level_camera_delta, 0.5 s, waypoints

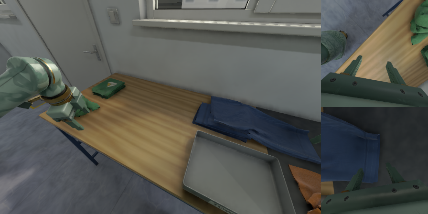R 698 417 240, 6 98 16, 98 -3 -19, 65. L -309 324 289, -2 98 18, -13 -18 98, 70. Base. Head 0 42. Camera 490, 0 67 74, 100 0 0

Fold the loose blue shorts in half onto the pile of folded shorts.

R516519527498529506501 L500500500500500500500 B500500500
